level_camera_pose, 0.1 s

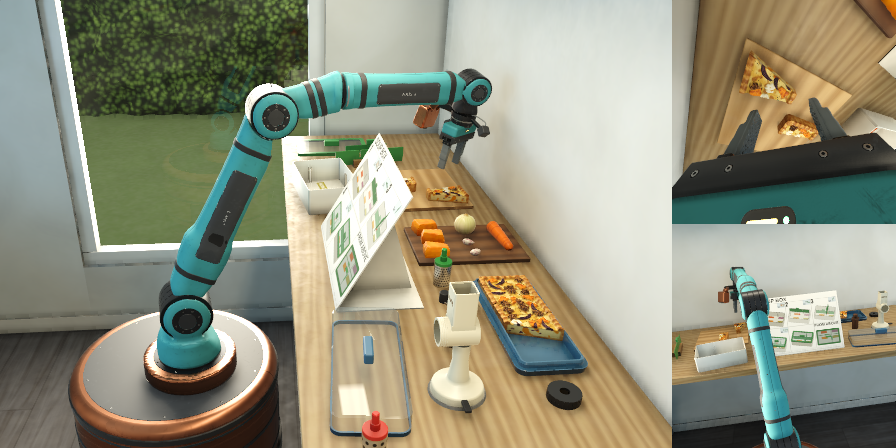R 331 624 1736, -18 98 8, -66 -6 -75, 65. Base. Camera 761, 0 43 90, 100 -1 0
R583656684482598508434494425065 B500500500

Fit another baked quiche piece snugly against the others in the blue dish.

R584664688482598502480498402065
